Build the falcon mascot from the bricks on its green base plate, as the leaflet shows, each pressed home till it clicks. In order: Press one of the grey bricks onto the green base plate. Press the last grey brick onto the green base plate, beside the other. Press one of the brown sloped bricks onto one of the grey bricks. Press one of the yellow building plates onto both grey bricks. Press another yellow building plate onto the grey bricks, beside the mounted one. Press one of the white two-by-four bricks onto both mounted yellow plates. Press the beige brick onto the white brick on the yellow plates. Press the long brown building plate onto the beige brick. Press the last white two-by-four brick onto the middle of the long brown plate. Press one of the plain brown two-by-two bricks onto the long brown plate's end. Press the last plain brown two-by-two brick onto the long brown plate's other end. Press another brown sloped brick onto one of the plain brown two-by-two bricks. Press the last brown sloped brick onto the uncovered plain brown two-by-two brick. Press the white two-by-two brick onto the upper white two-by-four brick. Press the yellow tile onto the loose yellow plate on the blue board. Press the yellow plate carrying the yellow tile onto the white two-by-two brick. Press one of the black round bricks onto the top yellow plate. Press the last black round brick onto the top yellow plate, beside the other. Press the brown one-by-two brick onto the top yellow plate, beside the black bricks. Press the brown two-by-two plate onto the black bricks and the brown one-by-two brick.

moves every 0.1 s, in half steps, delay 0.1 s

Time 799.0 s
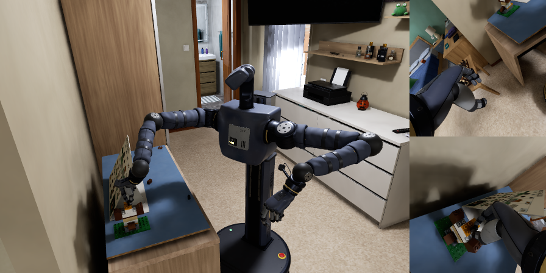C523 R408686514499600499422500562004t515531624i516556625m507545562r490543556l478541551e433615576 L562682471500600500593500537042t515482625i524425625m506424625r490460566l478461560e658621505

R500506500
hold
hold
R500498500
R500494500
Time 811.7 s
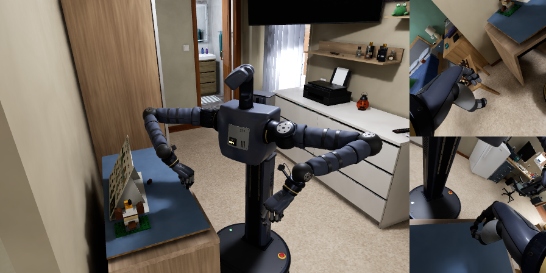C523 R471695557500600500596500472004t515532624i517557625m507544570r490540561l479539555e420625629 L561682471500600500593500537042t515482625i524425625m506424625r490460566l478461560e658621505

R484450444500584500500e506468515
R480460445500582500500m500500497r500501497l500500498e505464503
R479466447500578500500
R477470448500578500500t503516495m500500497l500501498
R474476451500578500500e499486478
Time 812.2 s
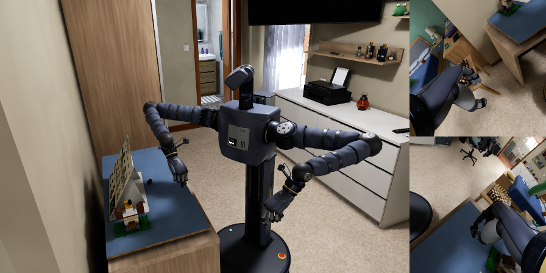C523 R467683542500600501551501414004t515532624i517557625m507544566r490541558l479540552e421617632 L561682471500600500593500537042t515482625i524425625m506424625r490460566l478461560e658621505

R467478450500580500500m500501498r499501499l500501499e496500468
R461480450500584500500e497496455
R459482450498588500500e499486445
R458484453499588502500m500500499r500502499l500501499
R452488456500588502500
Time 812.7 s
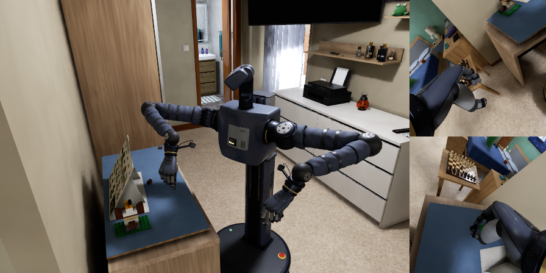C523 R457677529501600500478500403004t515532624i517557625m507545563r490542557l478541551e420613623 L561682471500600500593500537042t515482625i524425625m506424625r490460566l478461560e658621505

R448490457500588502500
R447492459500588502500e514484414
R443494462502588501500e520484413
R441496467502586501500e522490421
R439498470502586501500e525496424
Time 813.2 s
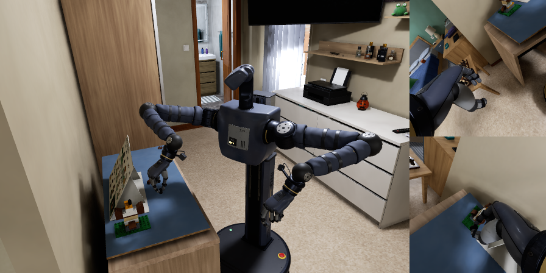C523 R443674518501600499414500449004t515532624i517557625m507545563r490543556l478542550e423610602 L561682471500600500593500537042t515482625i524425625m506424625r490460566l478461560e658621505

R434498475502586501500e528494427
R431500478502586501500e529498431
R425502481500584500500e526508438
R422504486500584500500
R418506493500580502500
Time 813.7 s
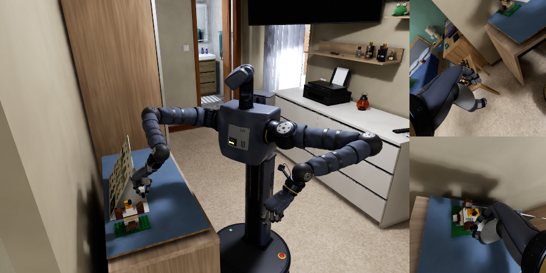C523 R424674511501600499403501525004t515532624i517557625m507545563r490543556l478542550e430609584 L561682471500600500593500537042t515482625i524425625m506424625r490460566l478461560e658621505

R418512501500572502500
R424516508500562500500t504516495
R434520516500550500500
R456528515500532502500
R481538507500514502500
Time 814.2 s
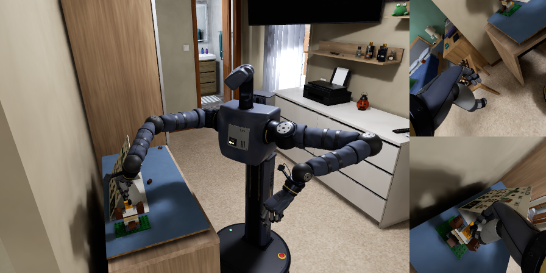C523 R405678513501600500434500575004t516532624i517557625m507545563r490543556l478542550e435618573 L561682471500600500593500537042t515482625i524425625m506424625r490460566l478461560e658621505

R496530501
hold
hold
hold
R505502505e499490502
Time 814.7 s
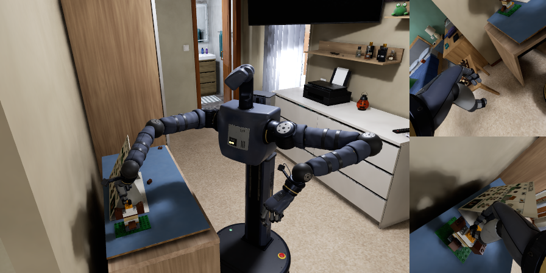C523 R403683513500600500436500577004t517532624i517557625m507545563r490543556l478542550e436622571 L561682471500600500593500537042t515482625i524425625m506424625r490460566l478461560e658621505

R510504508e496490507
R510502506
R507502502
R502504501
R500506502
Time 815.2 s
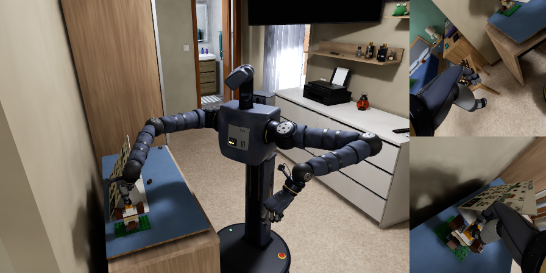C523 R405684514500600500436500577004t517532624i517557625m507545563r490543556l478542550e435620572 L561682471500600500593500537042t515482625i524425625m506424625r490460566l478461560e658621505

hold
R499502502
R499504502
R500506502
R500508500
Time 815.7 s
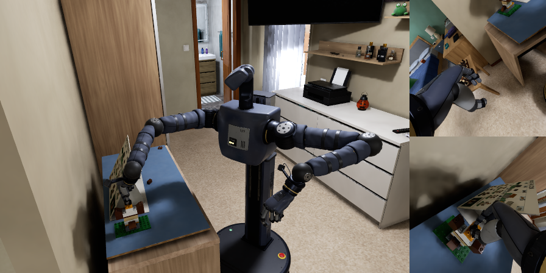C523 R405685515500600500436500577004t517532624i517557625m507545563r490543556l478542550e435621573 L561682471500600500593500537042t515482625i524425625m506424625r490460566l478461560e658621505

R500512500
R500516500
R500518500
R500518500
Rt501516495
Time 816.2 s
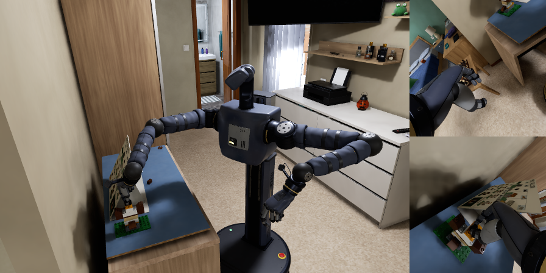C523 R405686515499600500436500577004t517532624i517557625m507545563r490543556l478542550e435622573 L562682471500600500593500537042t515482625i524425625m506424625r490460566l478461560e658621505

R500514500
R500510500
R500506500
hold
R500506500
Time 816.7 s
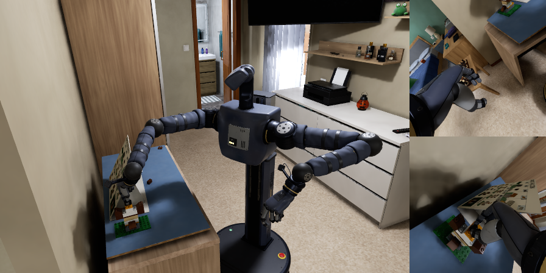C523 R405686515499600500436500577004t517532624i517557625m507545563r490543556l478542550e435622573 L561682471500600500593500537042t515482625i524425625m506424625r490460566l478461560e658621505

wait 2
R500502500t501509498i501492498
R500500500t500499500i500499500
R500498500t500498500i500501500
R500490500t500497500i500502500
R502462500500496500500t500497500i500503500
R504430501500488500500t500493500i499510499m500500502r500499502l500499501
R511398503500476500500t499485500i499518500m500497504r500500504l501498505e494430526
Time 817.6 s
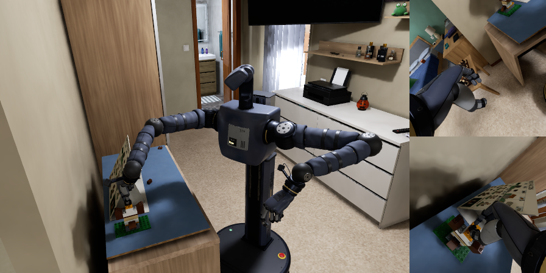C523 R405682514500600500435500576009t516528624i517560626m507545563r490543556l478542550e434620573 L561682471500600500593500537042t515482625i524425625m506424625r490460566l478461560e658621505

R522378505500464500500t499484500i499520500m500499507r500499505l500499504e498406535
R535368508500454500500t499489500m500500506r500497505l501498504e503398547
R546372511500448500500m500500506r500497504l501499504e507402554
R557378515502444500500m499500505r500498503l501499504e507416562
R564384519501440498500r500500502e505432565
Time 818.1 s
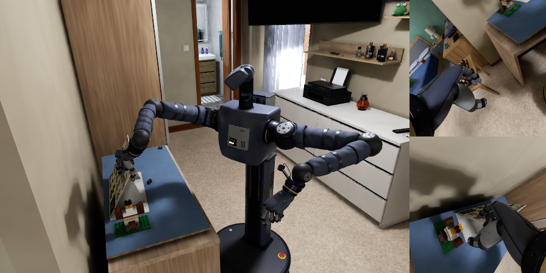C523 R412651516499600500413500549036t515512624i515582626m507543571r490540563l479539556e434597584 L561682471500600500593500537042t515482625i524425625m506424625r490460566l478461560e658621505

R570392524500436498500r500500502e502444569
R575398529500436500500l500500501e503454571
R579406536500436500500r500501501e502464569
R582412542501434498500e501472570
R584418549501434498500e499480572
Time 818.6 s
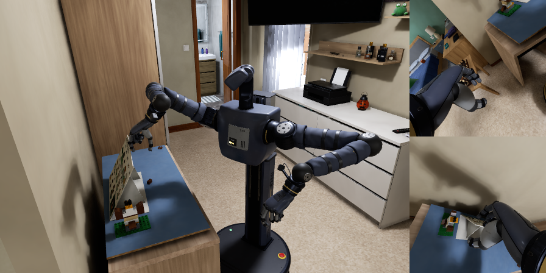C523 R432622523499600500400499492037t515511624i515582626m506543574r490540566l479539559e435582603 L561682471500600500593500537042t515482625i524425625m506424625r490460566l478461560e658621505

R585424560500436498500e499488572
R582432575500436498500e496498577
R577442588501436498500e493508582
R563460606501440498500
R543478619500444498500
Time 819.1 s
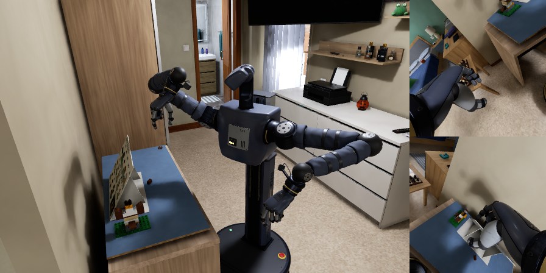C523 R454603541499600500423499436037t515511624i515582626m506543574r490540566l479539559e435580624 L561682471500600500593500537042t515482625i524425625m506424625r490460566l478461560e658621505

R513506629501448498500
R483532632501454498500
R456556622501466498500
R435574606501478498500
R425590590
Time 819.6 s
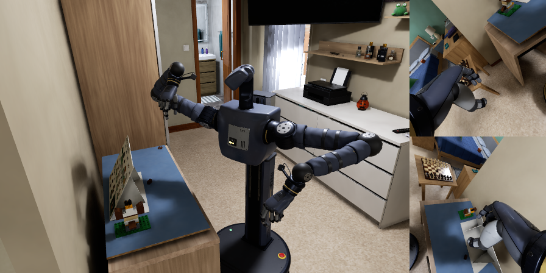C523 R456606574499600499458499409037t515511624i515582626m506543574r490540566l479539559e430603654 L561682471500600500593500537042t515482625i524425625m506424625r490460566l478461560e658621505

R422598577
R419606565502500500500
R419612557e572602575
R423616548e572590559
R427622540e573572548
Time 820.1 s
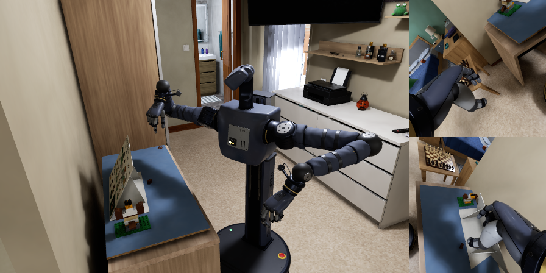C523 R435633594500600500462500407037t515511624i515582626m506543574r490540566l479539559e444636679 L561682471500600500593500537042t515482625i524425625m506424625r490460566l478461560e658621505

R432628533e572554540
R436632526e563540532
R443636520e551530523
R450638516e542522519
R462638511e532516513
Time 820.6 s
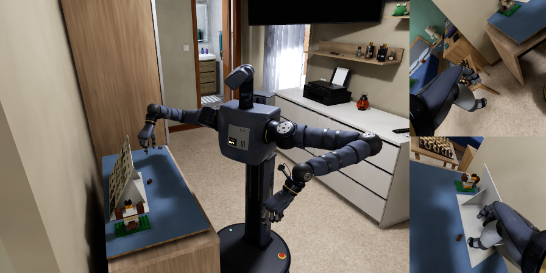C523 R417668603501600500462500407037t515511624i515582626m506543574r490540566l479539559e461650689 L561682471500600500593500537042t515482625i524425625m506424625r490460566l478461560e658621505

R471634507e520512507
R483620504e511510502
R490600502e506510499
R494578499e501508498
R496558499e500506498
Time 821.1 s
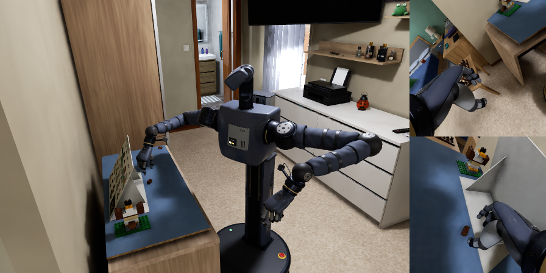C523 R410702605500600500462500407037t515511624i515582626m506543574r490540566l479539559e466653691 L561682471500600500593500537042t515482625i524425625m506424625r490460566l478461560e658621505

R498532500
hold
hold
hold
hold
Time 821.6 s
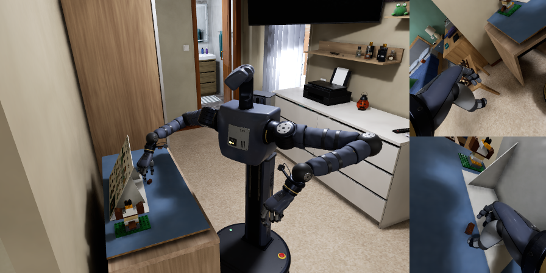C523 R410710605500600500462500407037t515511624i515582626m506543574r490540566l479539559e466654690 L561682471500600500593500537042t515482625i524425625m506424625r490460566l478461560e658621505

R500514498t500504500i500496500
R500528498t500505500
R500530500i500495500
R500526500t500504500i500495500
R500518500t500504500i500495500
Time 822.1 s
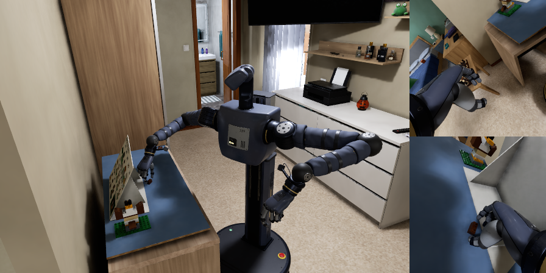C523 R410715605500600500462500408030t515516624i515578626m506543574r490540566l479539559e465654690 L561682471500600500593500537042t515482625i524425625m506424625r490460566l478461560e658621505

R500508500t500504500i500495500e501508498
Rt500504500i500495500
Rt500504500i500494500
R500500500t500504500i500494500
Rt500504500i500494500
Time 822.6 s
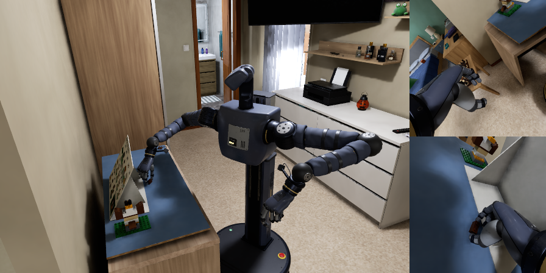C523 R410716605500600500462500408020t515521624i516570626m506543574r490540566l479539559e465655690 L561682471500600500593500537042t515482625i524425625m506424625r490460566l478461560e658621505

Rt500505500i500494500
R500494500t500501499i500498499
R502466500500502500500t500510498i501489497m500500499r500500499l500500499
R502432500500504500500t501520494i502480493m501500497r500500497l501500497e505492505
R507396496500508500500t502526492i503475491e508492506
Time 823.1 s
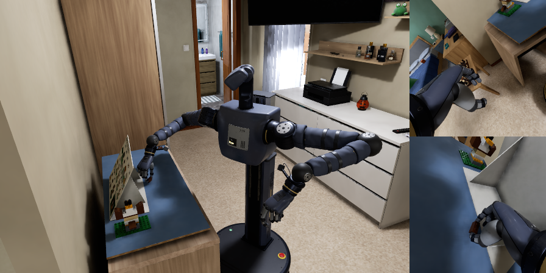C523 R410712605500600500461500408016t515524624i516566625m506543573r490540565l479539559e466654690 L561682471500600500593500537042t515482625i524425625m506424625r490460566l478461560e658621505

R514370490500510500500i504476491m500500497r500500497l501501497e499490502
R520358483502514500500t503526492i505475490m500500497r500500497l501500497e485486499
R529358474501518498500m500500497l500500498e469482491
R538362460500520498500m500500497r500500497l500500498e447472476
R542368444500520500500e426458467
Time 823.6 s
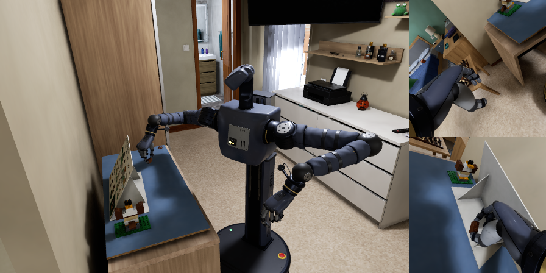C523 R415676601500600500450500414015t514525624i520565625m507543568r490540561l479539555e464651690 L561682471500600500593500537042t515482625i524425625m506424625r490460566l478461560e658621505

R544378428502520500500m500500497r500501497l500501498e403434447
R546390411501522498500e390412428
R542406393500524500500t506526492m500500497l500501498e391388407
R536424378500524500500t507526492m500501498r499501499
R525442366500524498500
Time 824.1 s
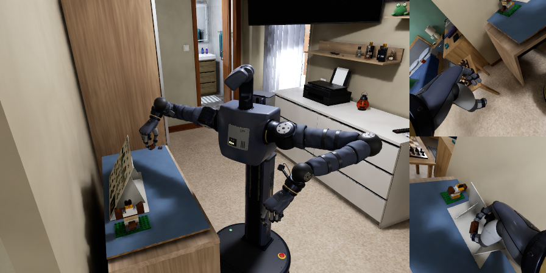C523 R427647578499600500433500426015t514525624i520565625m507544564r490541557l479541552e439632674 L561682471500600500593500537042t515482625i524425625m506424625r490460566l478461560e658621505

R515460358500524498500
R499482354500524500500i499475490m500501499r500501499l500501499
R485500353498524500500e478428349
R469522357498522500500e490452358
R455540367498522500500i504477492e499474369
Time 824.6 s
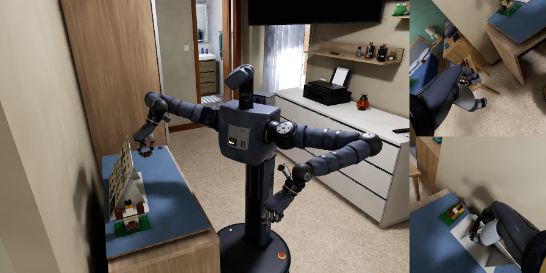C523 R427641539501600501418501442016t518524624i515565625m507545563r490542556l478542551e424603635 L561682471500600500593500537042t515482625i524425625m506424625r490460566l478461560e658621505

R444566382498522500500
R437586400499520502500
R439606426499516502500t501525492i502475491r500501500
R446616449497514503500e498548441
R462612472496512501500e497546462
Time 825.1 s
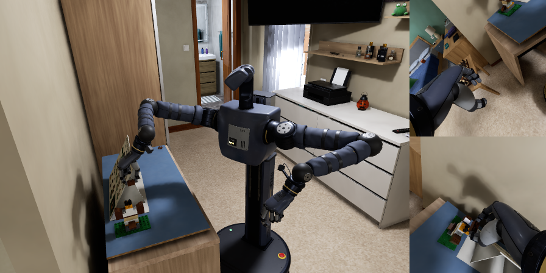C523 R413662512501600501409501458015t519525624i515565625m507545563r490543556l478542550e424605604 L561682471500600500593500537042t515482625i524425625m506424625r490460566l478461560e658621505

R477598489498508500500e497540478
R488576501e495538489
R495554503499502502500e497526495
R499530502
Rt500525492
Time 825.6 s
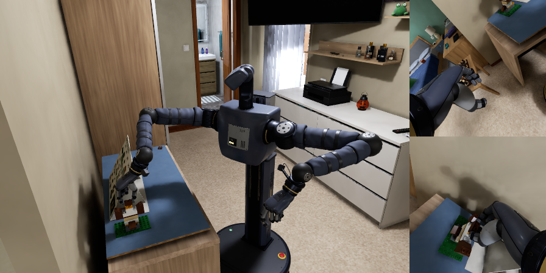C523 R409683509500600500407500463015t519525624i515565625m507545562r490543556l478542550e423615598 L561682471500600500593500537042t515482625i524425625m506424625r490460566l478461560e658621505

hold
hold
hold
Rt499525492
R497500503500496500500
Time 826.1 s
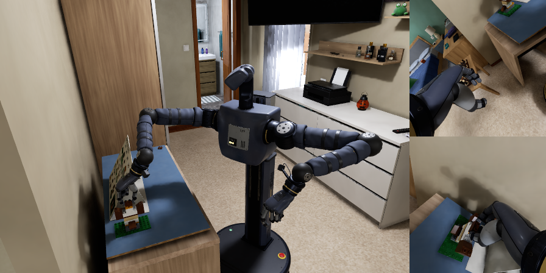C523 R409683509500600500407500463015t518525624i515565625m507545562r490543556l478542550e423615597 L561682471500600500593500537042t515482625i524425625m506424625r490460566l478461560e658621505

R496502507500486500500
R494504510500484500500i505474490
R496504507
R499504504
R500506502
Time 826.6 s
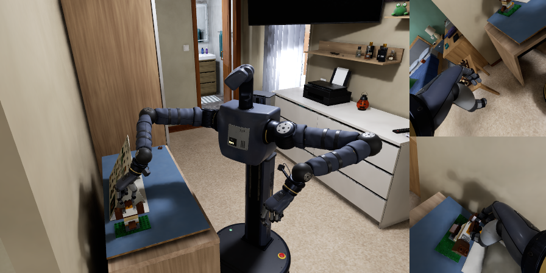C523 R408684511500600500411500455015t515526624i519566626m507545563r490543556l478542550e422616601 L561682471500600500593500537042t515482625i524425625m506424625r490460566l478461560e658621505

R498506500
R498506500
R498508500t505524492
R500512502
R500518502
